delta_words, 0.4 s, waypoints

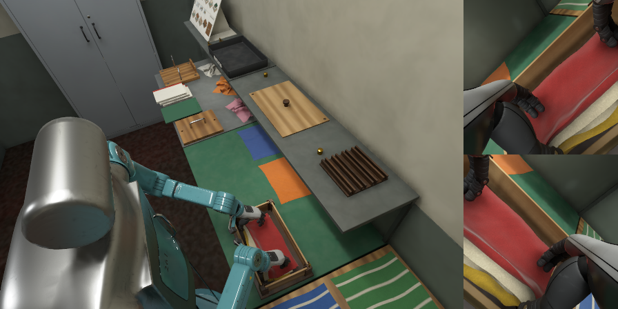R 20 1014 365, -11 99 -5, 92 12 36, 62, tips 15 8 124, 21 86 126, 4 86 125. L -45 1013 533, -11 99 -4, -93 -12 -35, 62, tips 15 -8 124, 21 -85 125, 4 -85 125. Base. Camera 1064, -9 73 68, 99 12 0

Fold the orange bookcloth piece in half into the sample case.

R right 27 up 121 near 13 tipaway 6 tipright 15 open 1t500500500i500500500m500500500 L right 27 up 122 near 13 tipaway 6 tipright 15 close 1t500500500i500500500m500500500 B500500500
